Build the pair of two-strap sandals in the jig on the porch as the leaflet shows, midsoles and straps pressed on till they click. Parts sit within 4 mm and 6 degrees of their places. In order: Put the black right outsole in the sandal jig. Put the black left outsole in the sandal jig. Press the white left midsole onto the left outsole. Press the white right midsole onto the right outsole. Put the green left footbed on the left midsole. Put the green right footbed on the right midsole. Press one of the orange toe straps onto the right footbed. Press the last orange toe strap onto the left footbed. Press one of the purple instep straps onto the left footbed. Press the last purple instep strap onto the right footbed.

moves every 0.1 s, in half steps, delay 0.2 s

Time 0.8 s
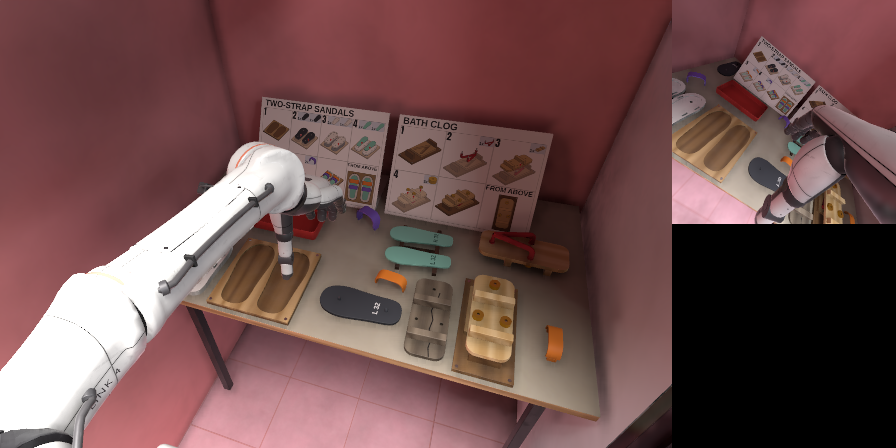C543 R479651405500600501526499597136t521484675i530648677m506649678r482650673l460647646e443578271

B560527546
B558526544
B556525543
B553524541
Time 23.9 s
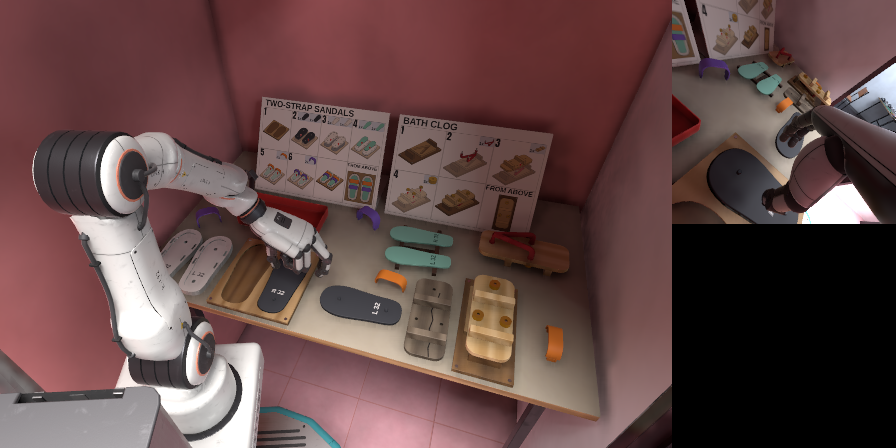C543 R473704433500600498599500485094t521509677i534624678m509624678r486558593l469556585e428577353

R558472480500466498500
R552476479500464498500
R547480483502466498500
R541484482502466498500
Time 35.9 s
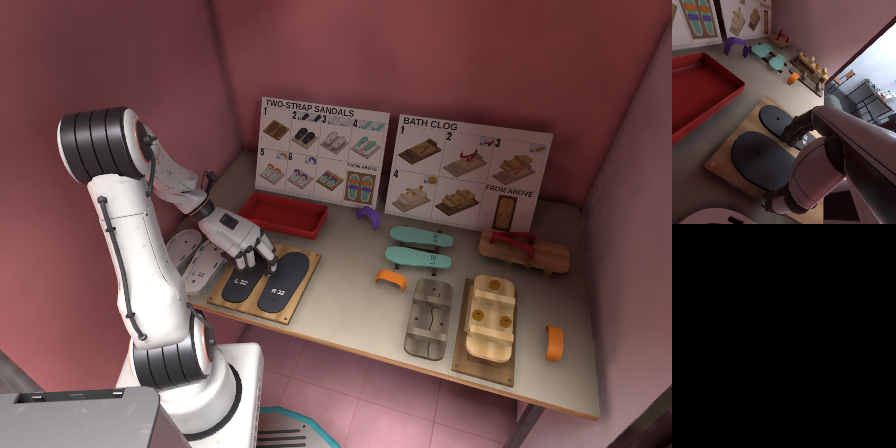C543 R436717446500600499595500468096t522507677i534624678m510625678r486557594l469556584e420582379

Ri500504500
R502498498
R502492498i500505500
R502486498
R500486500i500499500
R500492502i500497500
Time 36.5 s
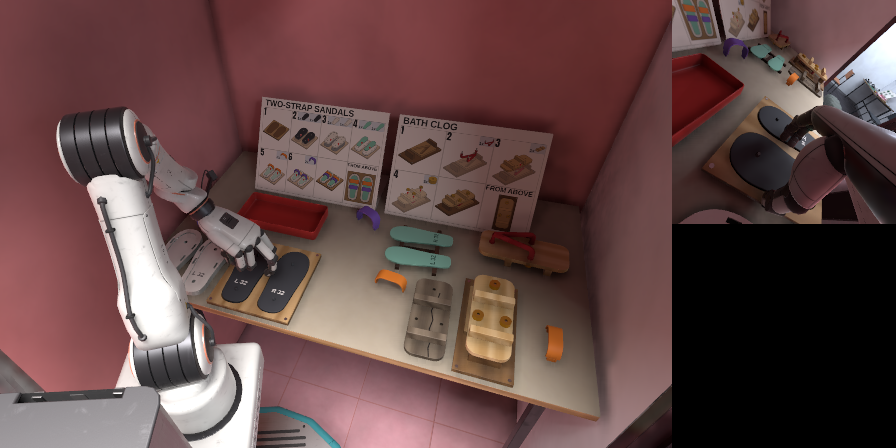C543 R437715445500600499595500468099t522507677i534629678m510625678r486557594l469556584e421582378

hold
R500500500
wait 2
R499490504t500501500i500499500m499500500
R495478507500496500500t500505500i500497500m499498500r500500499l501500499
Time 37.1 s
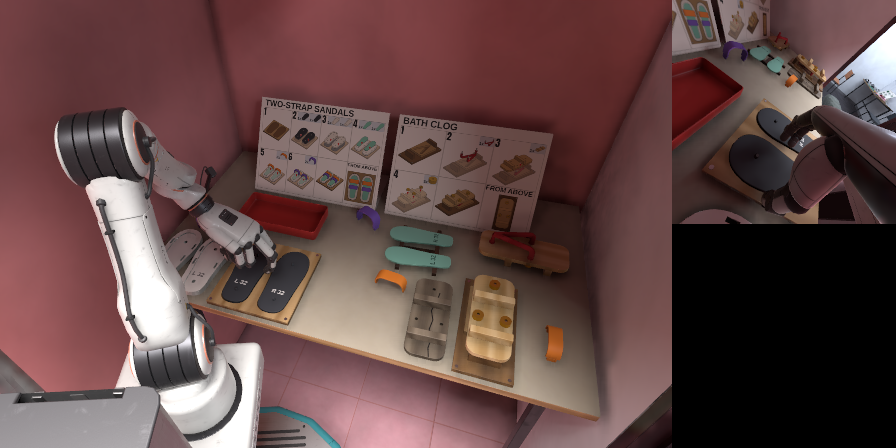C543 R437714446500600499595500468097t522507677i534626678m510625678r486557594l469556584e421582377

R488474514500486500500t500503500r500500499l501500500
R481478519500476500500m500499500
R477480521500470500500t500505500i500496500m500497499r500500498l500500499
R475482517500466500500t500501500i500498500m500499500r500500501l500500501
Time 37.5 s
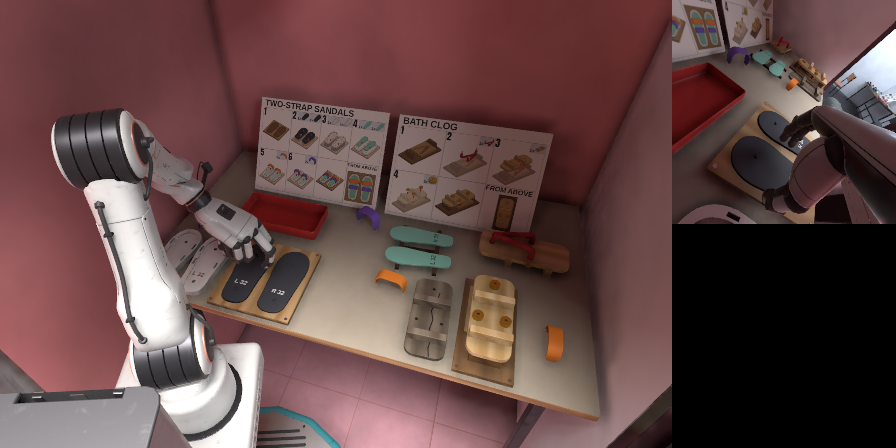C543 R435709448500600499597500475092t522510677i534624678m509624678r486557593l470556584e421580374

R474484512500464500500t500505500i500497500m500497500r500500499l500500499
R475486508502464500500t500499500i500501500m500500501r500500501l500500501
R477488507502462500500
R477488507500462502500i500501500
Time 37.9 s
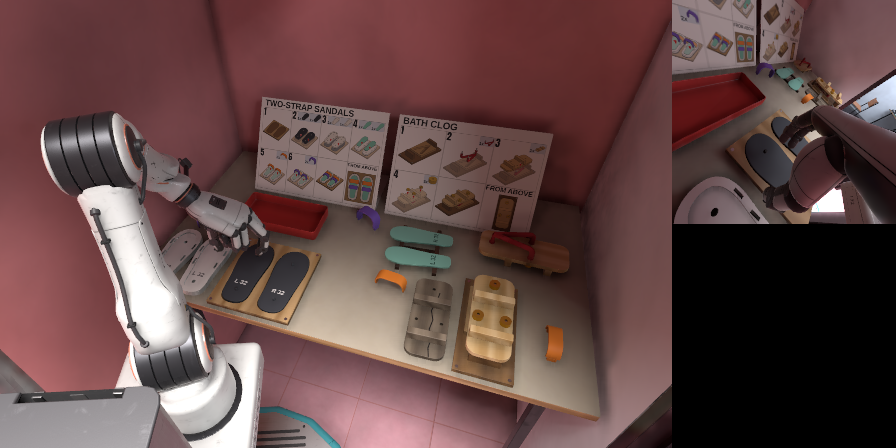C543 R429705452501600499600499501086t522513677i534621678m509621678r486557593l470556584e421579368

R479488505500464502500
R479488503502464500500
R480490501502462500500
R482492501500462502500
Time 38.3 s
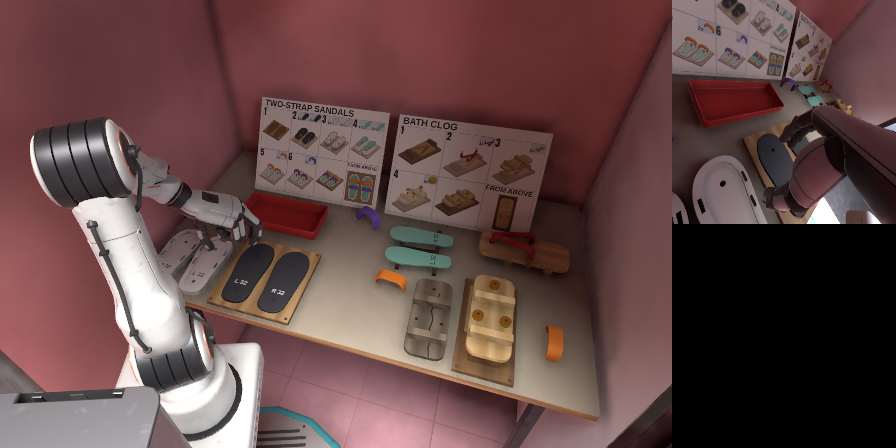C543 R424702453501600499596500530088t522512677i534622678m509622678r486557594l469556584e423577360

R482492501500464502500
R484492502502464500500
R484492500502464500500
R484494500500464502500
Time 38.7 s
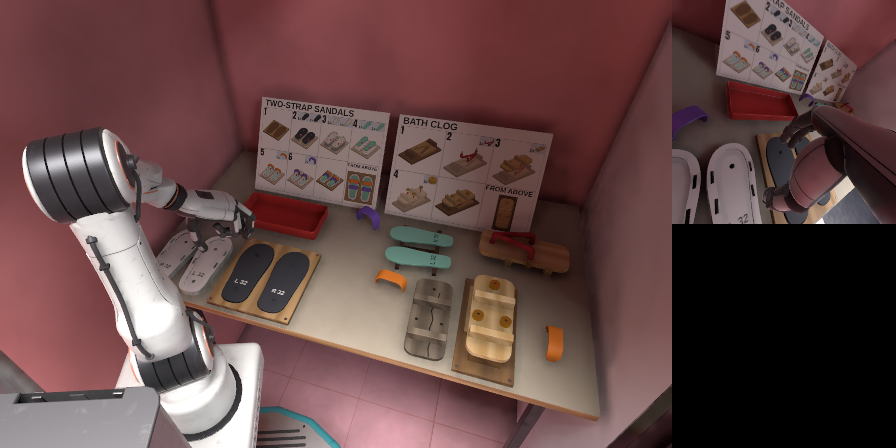C543 R420700454501600499583500556088t522512677i534622678m509622678r486557594l469556584e426577352

R484494500500464502500
R486494498502464502500
R486494498502462500500
R488494498502464500500
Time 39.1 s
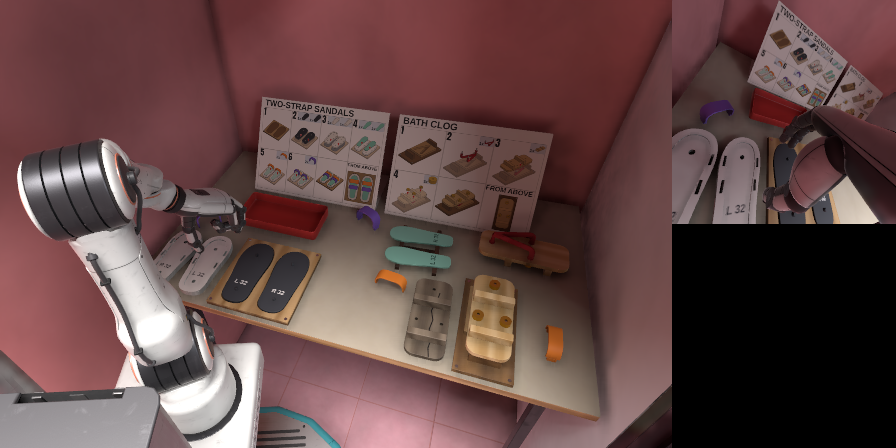C543 R416698454501600499567500574088t522512677i534622678m509622678r486557594l469556584e428577346

R488496498500464502500
R488496496500464502500
R488496496502464502500
R488496496502464502500
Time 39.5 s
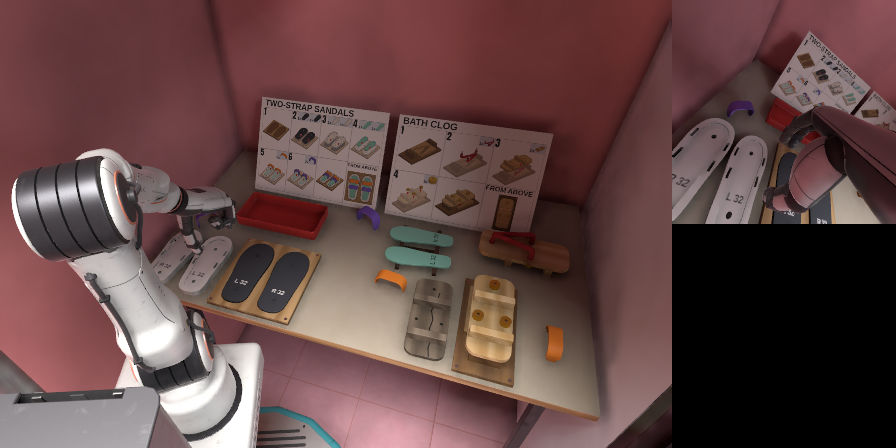C543 R413696453502600500540500592088t522512677i534622678m509622678r486557594l469556584e431577337

R488498496500464502500
R490500497500464502500
R492500497502470502500
R492500497502474502500
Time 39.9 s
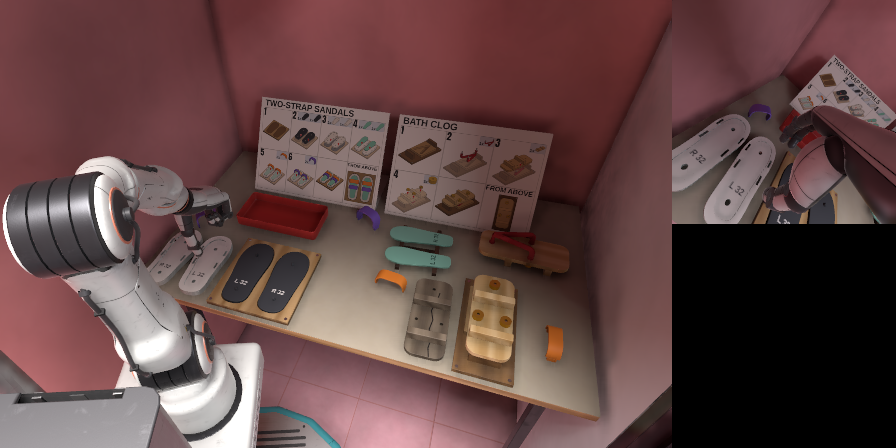C543 R410695452501600500511500599088t522512677i534622678m509622678r486557594l469556584e431578333

R492500497500474502500
R494500497500474502500
R494500497500476502500
R492502497500476502500
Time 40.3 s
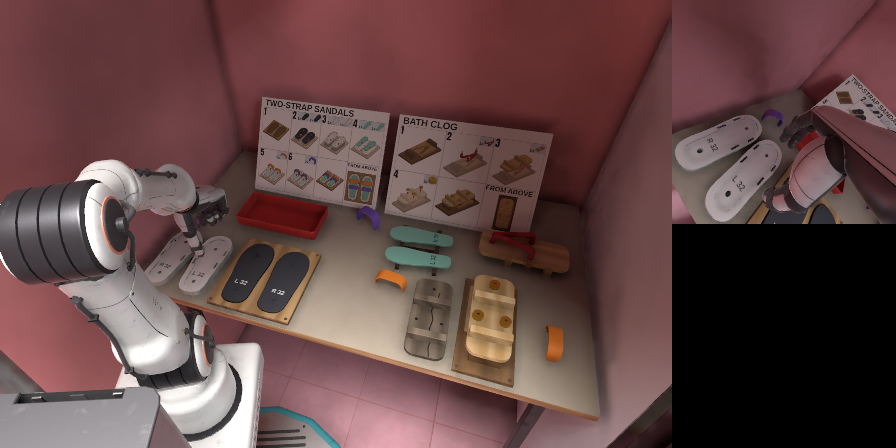C543 R409695452501600501490499599088t522512677i534622678m509622678r486557594l469556584e430578331

R492502497500476502500
R495502495500474500500
R493502495500472502500
R493504495500468502500
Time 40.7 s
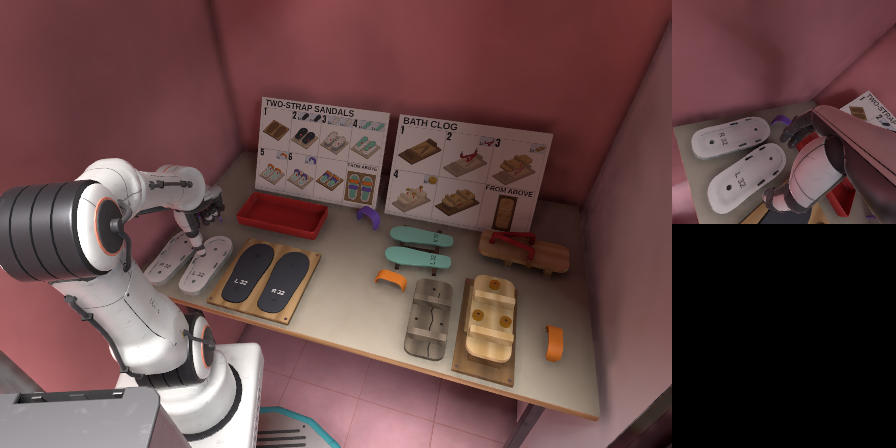C543 R407695451501600501474499596088t522512677i534622678m509622678r486557594l469556584e429578332

R493504495500466502500
R493504495500464502500
R493504495500464502500
R493506493498464502500
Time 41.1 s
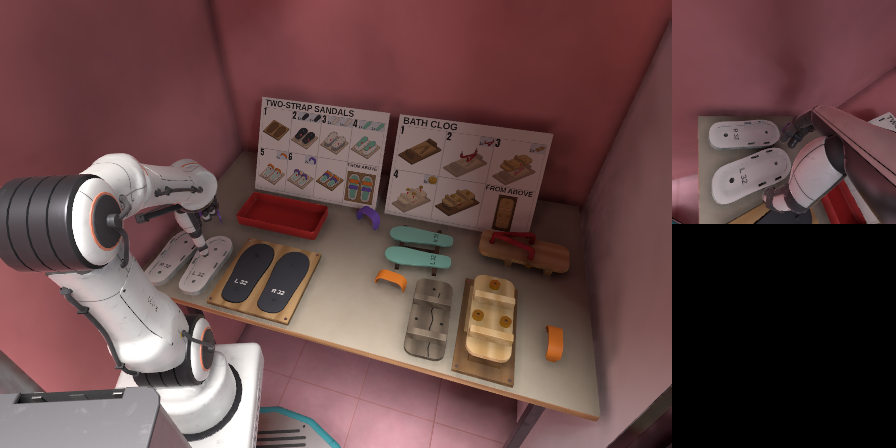C543 R405695450500600502449498586088t522512677i534622678m509622678r486557594l469556584e427577336

R493508491498462500500
R493510491500462500500
R495512491500464502500
R495516491498464502500
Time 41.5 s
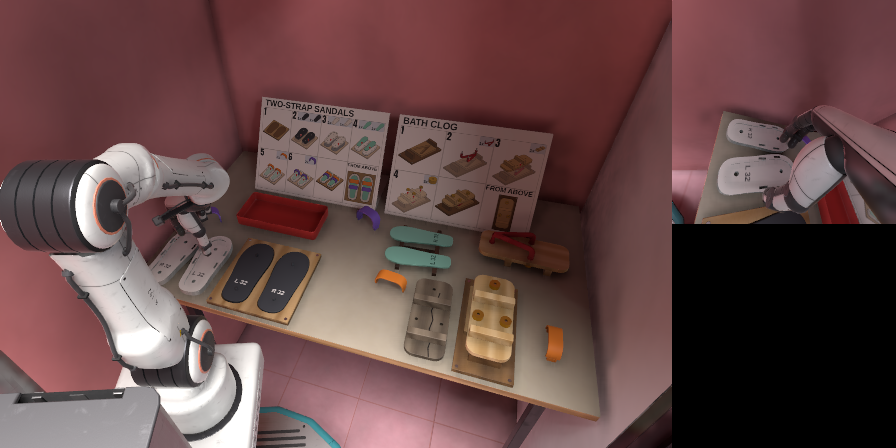C543 R404696449500600502426499568088t522512677i534622678m509622678r486557594l469556584e427577343

R496522489498462502500
R496530487498464502500
R498542486498468500500
R498558486498476500500
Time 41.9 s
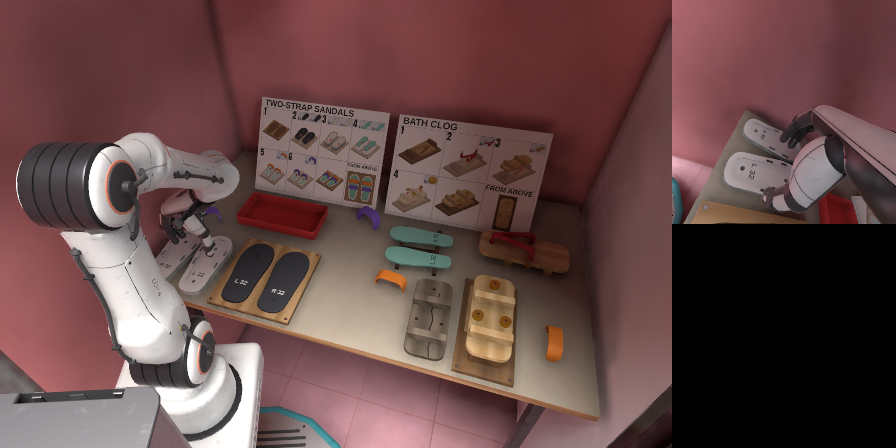C543 R402699446499600502410498544088t522512677i534622678m509622678r486557594l469556584e428577353

R499560490500486500500
R501550494500492500500
R501530496
R500514498
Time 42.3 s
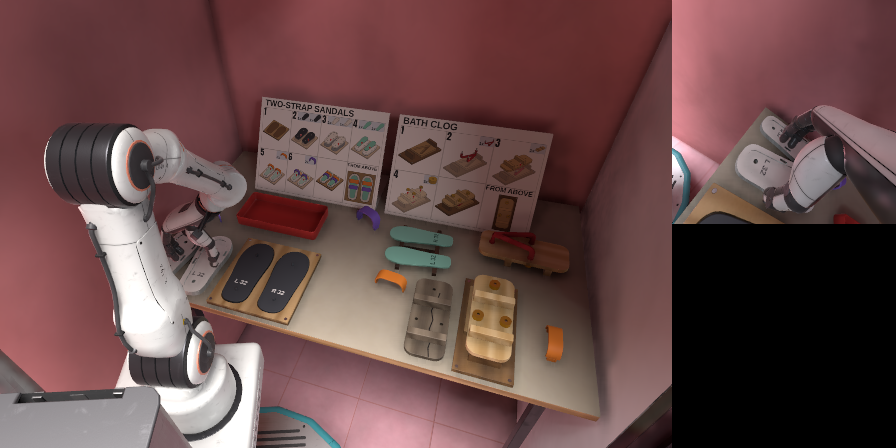C543 R402711444499600501404499529088t522512677i534622678m509622678r486557594l469556584e429578364

hold
hold
R500512500
R500524500
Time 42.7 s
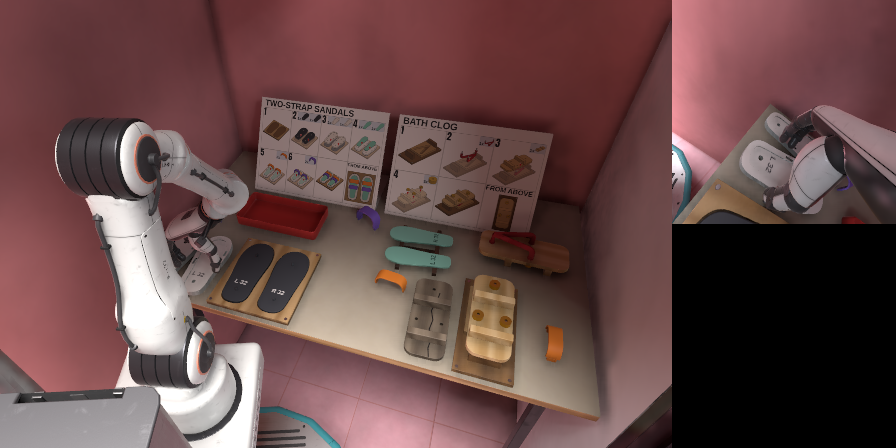C543 R402714444499600501404499528088t522512677i534622678m509622678r486557594l469556584e429578365

R500530498500500502500
R500528498
R500522500
R500516500
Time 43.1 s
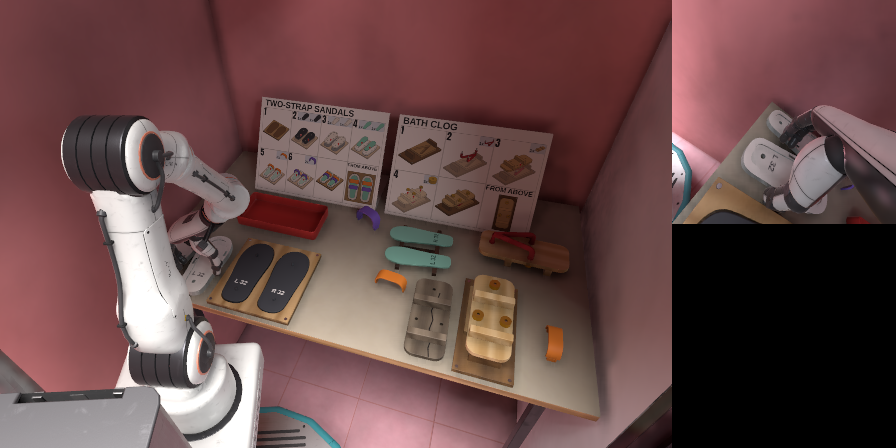C543 R402718444498600501404498528088t522512677i534622678m509622678r486557594l469556584e430579370

hold
Rt499498500
hold
hold
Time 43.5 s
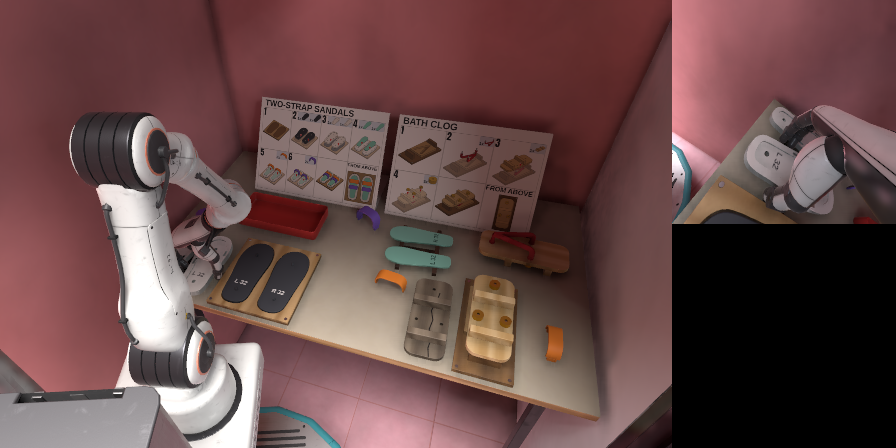C543 R402721444498600501404498528088t522513677i534622678m509622678r486557594l469556584e430580372

Rt500506500i500494500m500494499
Rt500511500i500488500m500489499
Rt500512500i500487500m500488500
Rt500499500i500489500m500493500
Rt501514499i499496500m500495499r500500498l501500499
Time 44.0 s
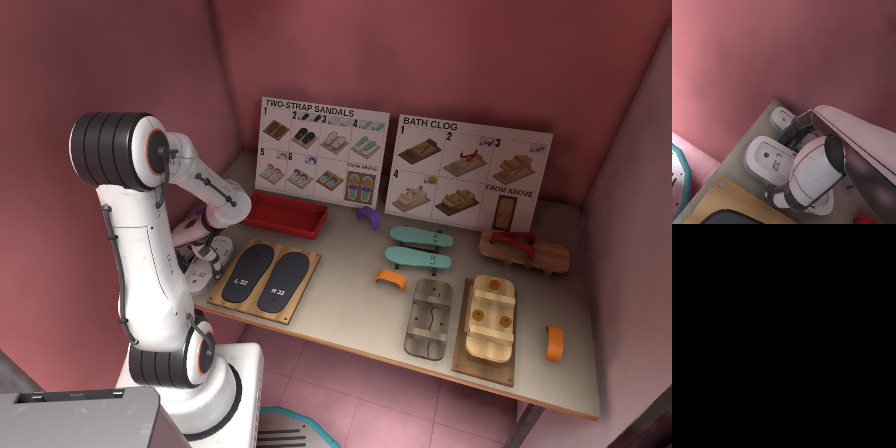C543 R402721444498600501404498528075t522518677i534614678m509616678r486557594l469556584e430580372

R500504500t502532495i499490499m500489497r500500496l501501496
Rt503548490i498486497m500484495r500500496
Rt503543490i499483497m500482495r500500496l501501496
Rt503544490i498478497m499477495r500500496l501501497
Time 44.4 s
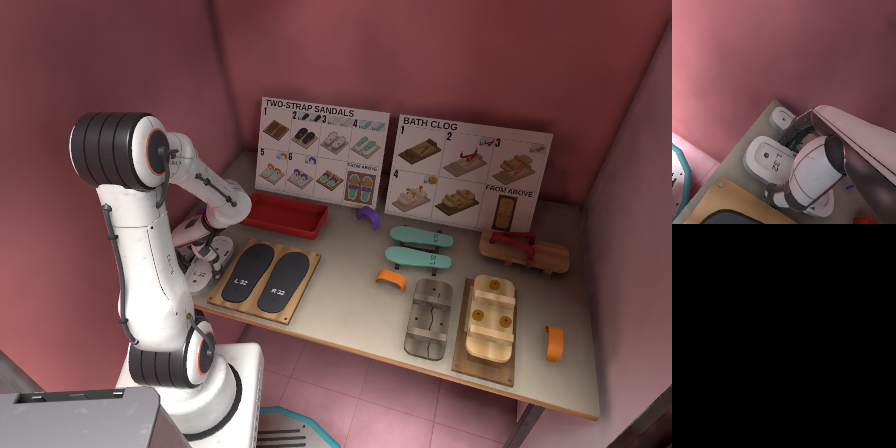C543 R402721444498600501404498528072t522520677i534612678m509615678r486557590l470557581e430580372

Rr500501496l501501497
Rm499476494r500501496l500501497
Rr500501496l500500497
Rm500477494r500501496l500500497
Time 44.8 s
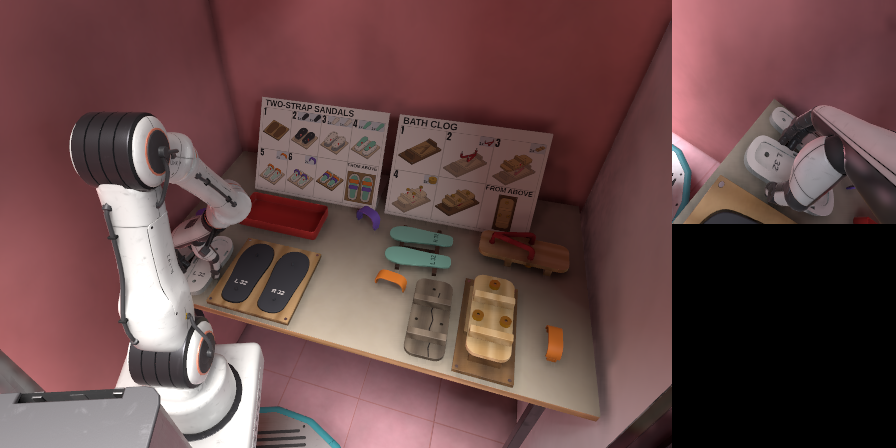C543 R402721444498600501404498528072t522520677i533612678m509614678r486557586l470558578e430580372

R500498498r500501496l500501497
R502490498
R507478497r499502498l500501498
R517466496
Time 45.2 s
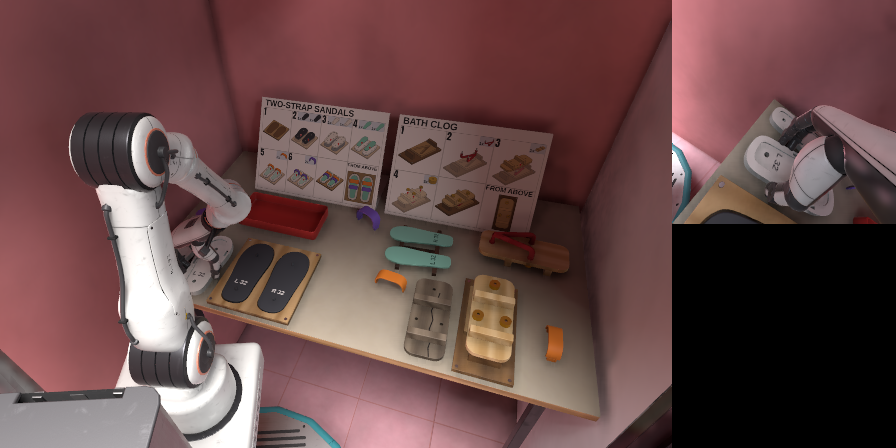C543 R402720444498600501404498528072t522520677i533612678m509614678r486558581l469559574e430580372

R540462490
R567468482500502500500r500502499
R584476476
R593480473
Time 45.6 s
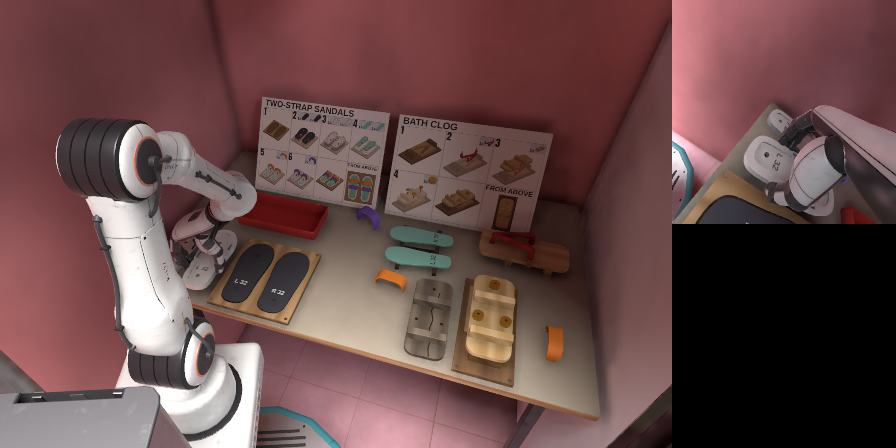C543 R410712441498600502404497529072t522520677i533612678m509614678r486560580l469559573e430578363

R585488474
R574498479496500497500
R555508484
R530520490
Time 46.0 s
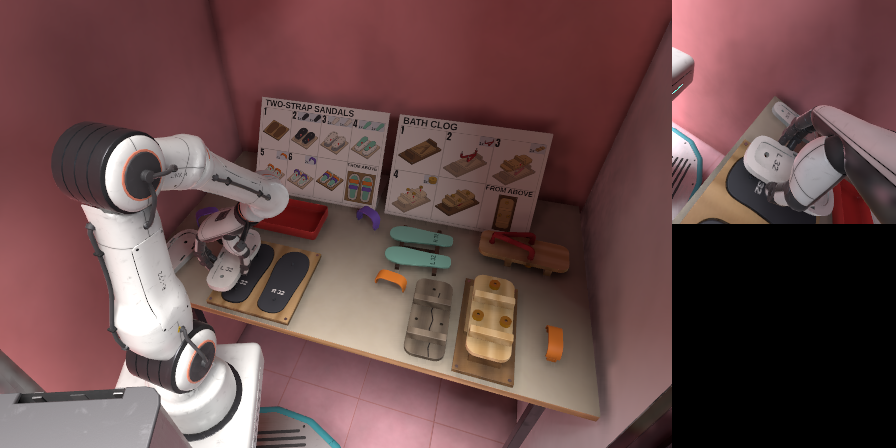C543 R429708436497600503405496530072t522520677i533612678m509614678r486561579l469559572e432577359

R510522498
hold
hold
R500500498
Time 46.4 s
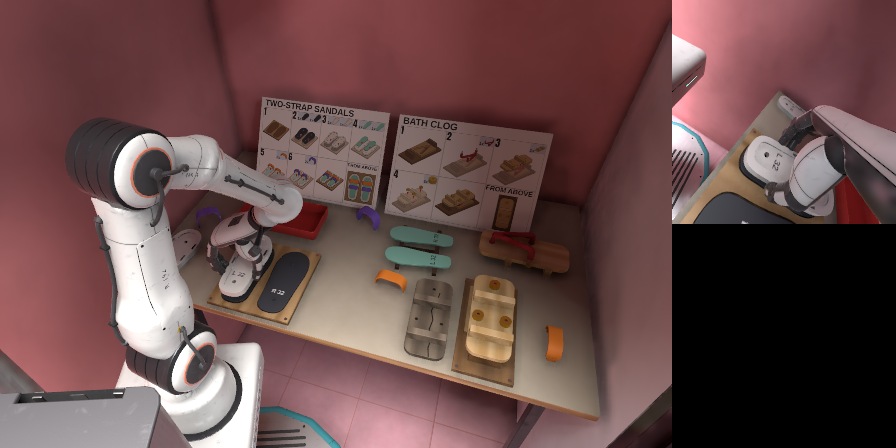C543 R433712435498600501404498529072t522520677i533612678m509614678r486561579l469559572e434578362

hold
R500506500500502500500
R500512500
R500516500
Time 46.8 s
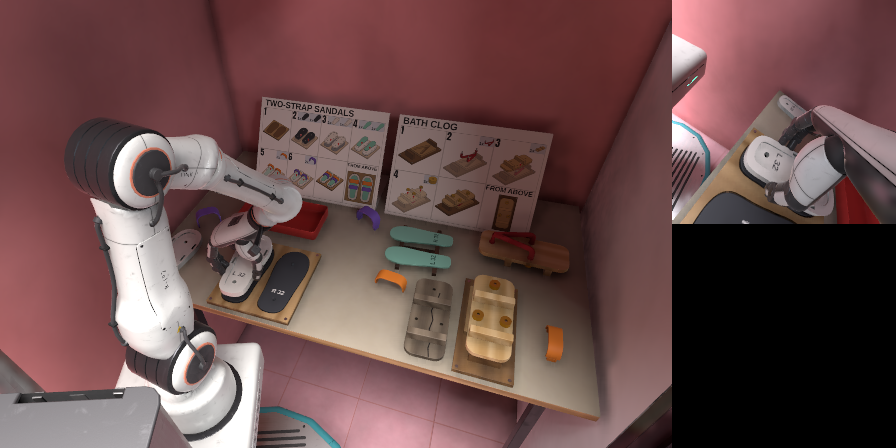C543 R433711435498600501405498530072t522520677i533612678m509614678r486561579l469559572e434578362

R502518500
R502518500
R500518498
R500520498
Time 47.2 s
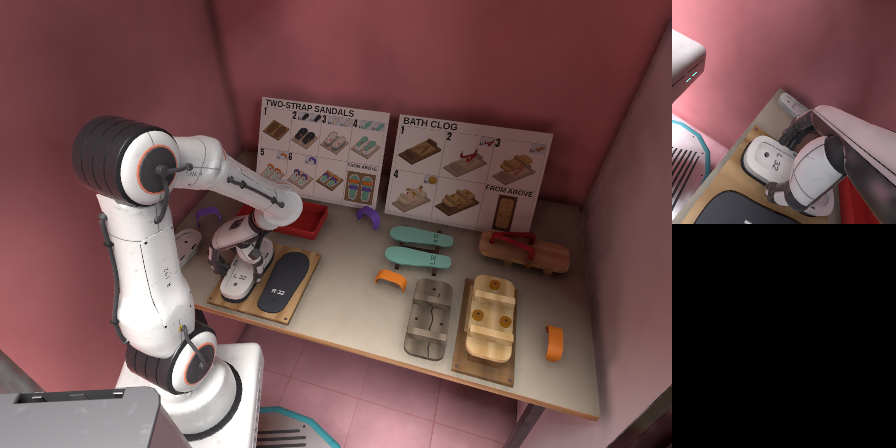C543 R433715435498600501405498530072t522520677i533612678m509614678r486561579l469559572e435578365

R500520500
R500522500
R500528498
R500530498
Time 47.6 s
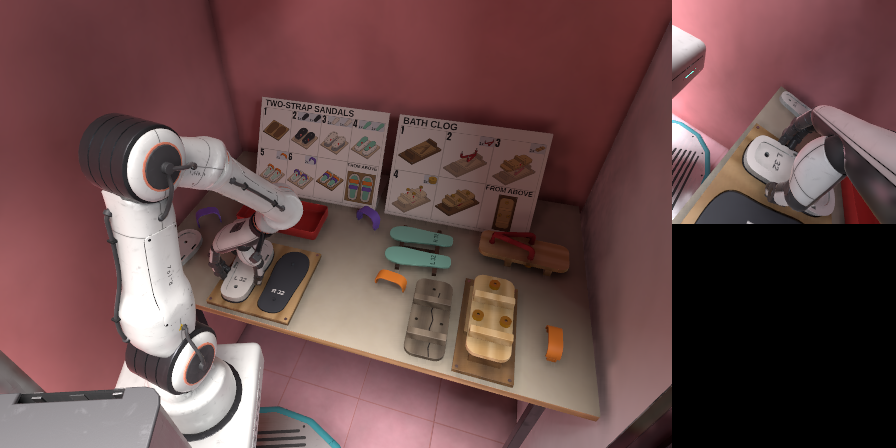C543 R433717435498600501405498530072t522520677i533612678m509614677r486561579l469559572e436579366

hold
R502522498
R502512498
R502504498
R502496498
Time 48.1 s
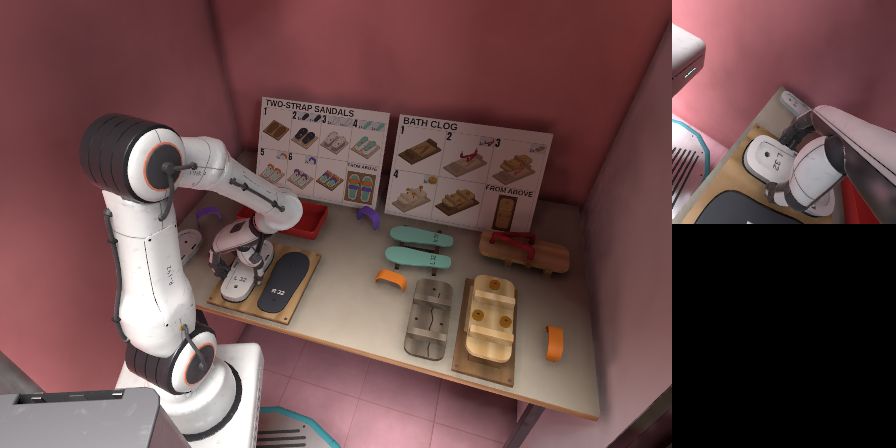C543 R433717435498600501405498530072t522520677i533612678m509614677r486561579l469559572e436579366

R502496498
R502502498
hold
R502504500
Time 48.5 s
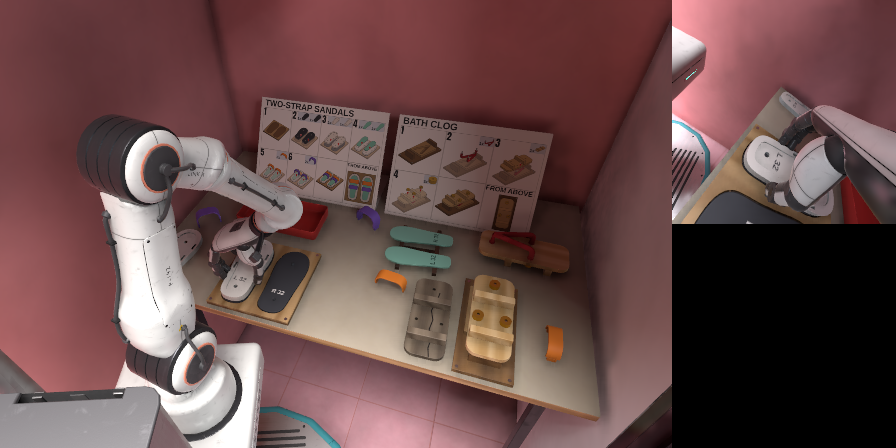C543 R433716435498600501405498530072t522520677i533612678m509614677r486561579l469559572e436579365

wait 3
Rt501523497i499489499m500489498
Rt500499500i500499500m500499500
Ri500501500m500501500
Rt500498500i500501500m500501500
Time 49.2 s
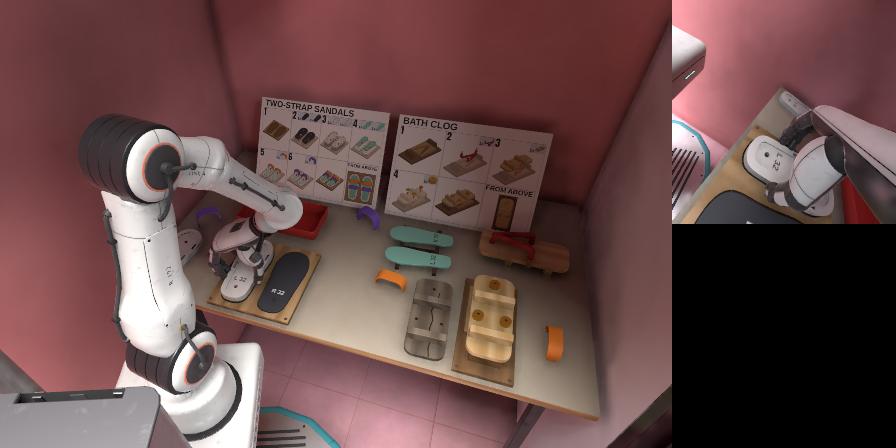C543 R433716435498600501405498530073t522519677i533613678m509615678r486561579l469559572e436579366

Rt500499500i500502500m500501500
Rt500498500i500502500m500502500
Rt500492500i500508500m500508500r500497504l501498504
Rt500494500m499509500r500496505l500498504
Ri500504500m499505500r500497509l501497508
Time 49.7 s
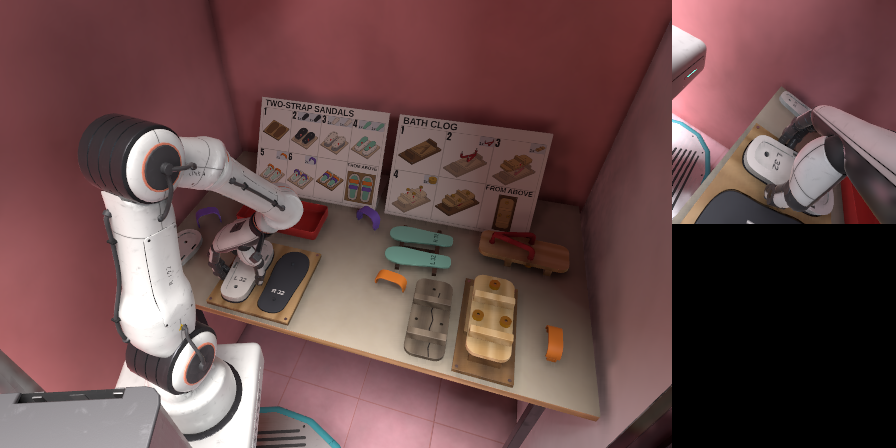C543 R433716435498600501405498530082t522515677i534617678m509620678r486560580l469559573e436579366

Rm500499500r500499506
Rt500501500i500499500m500496500l500500505
Rm500496500r500500503l500500502
Rr500500503l500500503
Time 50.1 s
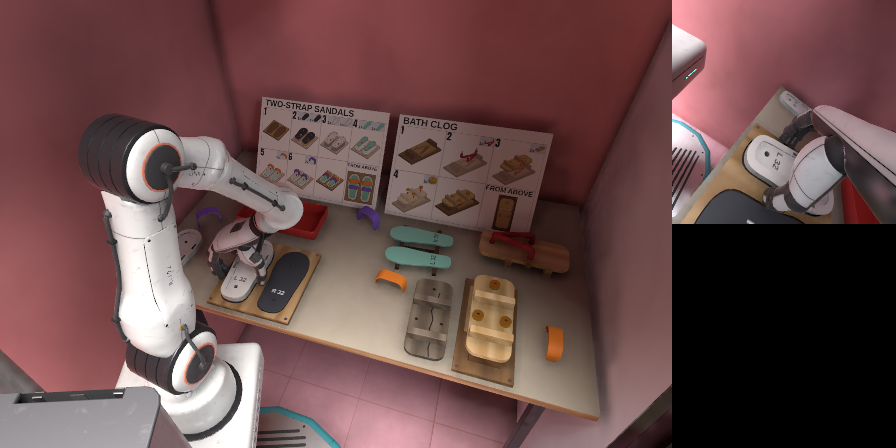C543 R433716435498600501405498530090t522511677i534622678m509623678r486557589l469556581e436579366

Rr500500503
Rr500500503l501500502
hold
hold
hold
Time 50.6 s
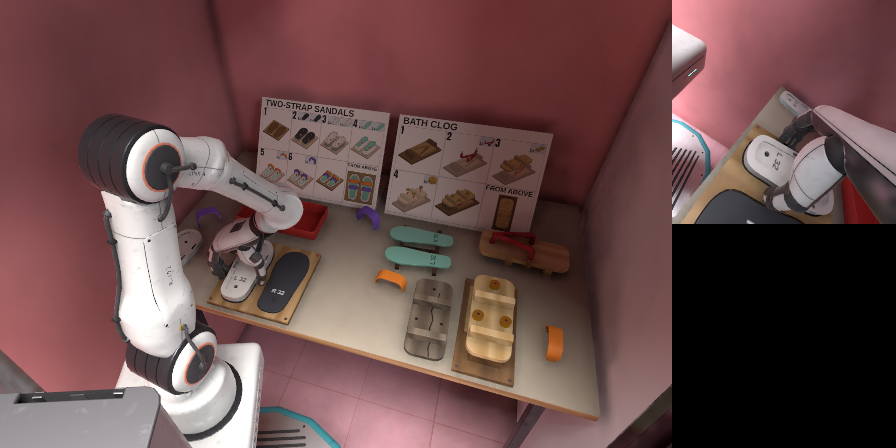C543 R433716435498600501405498530088t522512677i534621678m509621678r486557593l470556584e436579366

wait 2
R500484498t500494500i500506500m500506500
R496464499t500488500i500511500m500512500
R473462508t500483500i500516500m500516500
R443472518498502500500t500483500i500516500m500516500
R424486525
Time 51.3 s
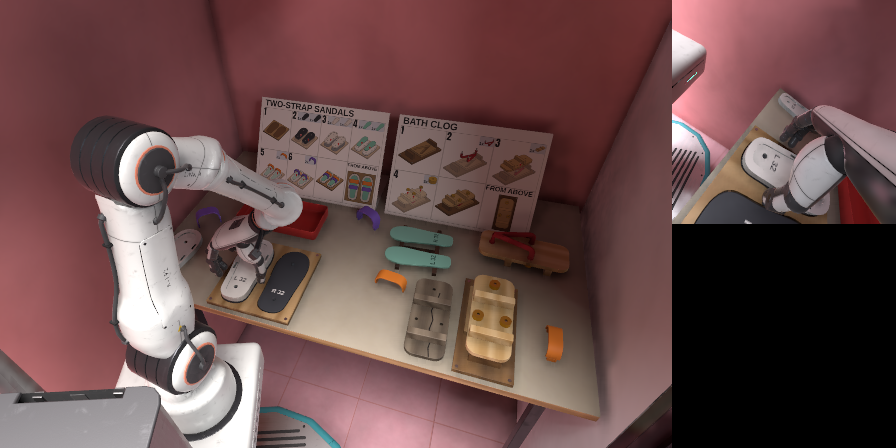C543 R433712435498600502405498530099t522507677i534627679m509627678r486557593l470556584e434578362

R413496530500502502500
R409502531502504502500
R406504533
R410506531504502503500
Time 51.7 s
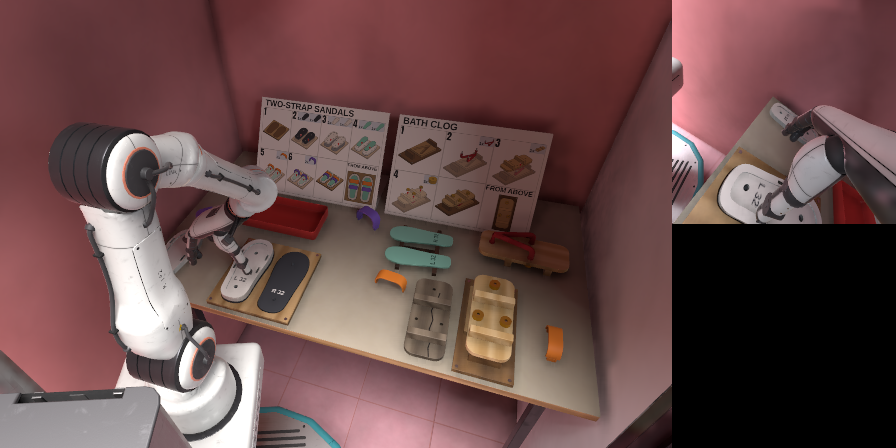C543 R417708440499600500405499531131t521490677i534643678m509642678r486557593l470556584e430577360

R410508531504504503500
R410508531
R415512528
R434514521503502505500
